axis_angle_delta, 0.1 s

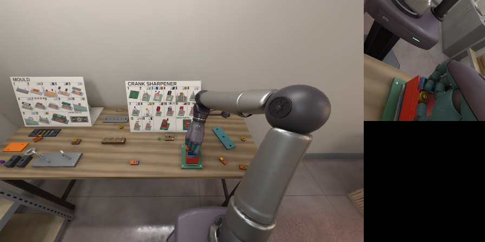R 387 88 870, -4 8 -100, -97 24 5, 13, tips 18 27 107, 17 67 108, 7 44 74, -10 40 66, -22 39 59. Base. Head 0 45. Camera 23 154 1417, 71 0 -71, 0 -100 0

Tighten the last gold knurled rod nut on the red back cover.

position: 0.0 0.1 -0.1; rotation: -0.01 0.02 -1.00 2.8; gripper: 0.5; thumb: 0.0 0.5 0.0; index: 0.1 -0.5 0.0; middle: 0.0 0.0 0.0; ring: 0.0 0.0 0.0; little: 0.1 -0.1 -0.1
base: 0.0 0.0 0.0
